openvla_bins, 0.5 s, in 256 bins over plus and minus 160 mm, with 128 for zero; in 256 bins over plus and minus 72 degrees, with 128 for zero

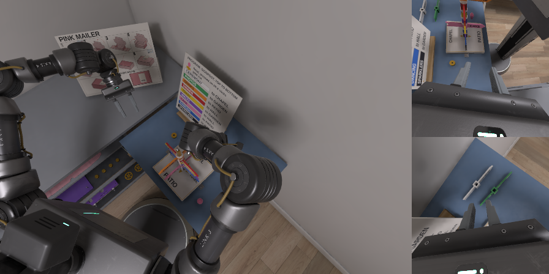R 102 73 827, 46 30 83, 7 92 -38, 25. L -312 -103 810, 33 85 42, -88 44 -20, 44. Base. Camera 961, 2 -38 -92

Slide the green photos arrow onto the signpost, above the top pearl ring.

137 144 157 127 139 162 68 128 128 128 128 128 128 101 128 128 128
